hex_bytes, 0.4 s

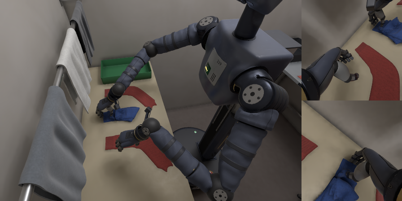R -273 806 563, 0 100 -1, -98 0 -20, 37, tips 15 21 124, 21 73 125, 4 73 125, -12 73 122, -28 76 109. L -101 722 336, 0 100 0, 100 0 -7, 52, tips 15 -13 124, 21 -80 125, 4 -80 125, -13 -81 122, -27 -82 109. Base. Camera 1636, 0 76 65, 100 0 0

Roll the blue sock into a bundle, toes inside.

7F67FA8788008008009D480080080080080080080080080080080080080080080080080080080080080075D800800800800800800800800800800800800800800800800800800
